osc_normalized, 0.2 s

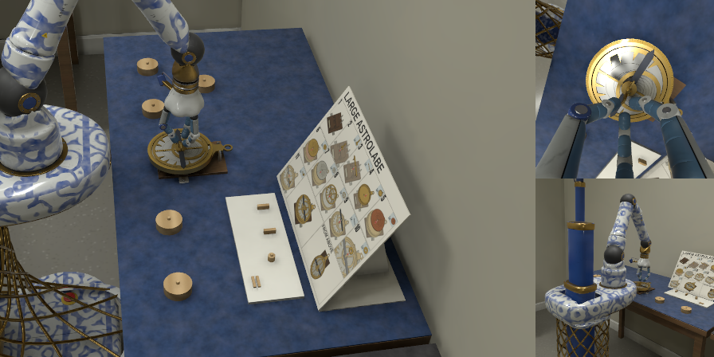R 403 79 91, -6 2 -100, 100 1 -6, 15, tips 0 -15 147, 14 8 147, -14 8 147. Base. Camera 265 -1357 1266, 18 72 -67, 98 -19 6

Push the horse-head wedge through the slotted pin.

[-0.060, -0.003, 0.146, 0.000, 0.000, 0.000, 0.55, 0.000, -0.065, 0.005, 0.055, 0.037, 0.000, -0.057, 0.032, 0.000, 0.000, 0.000, 0.000]
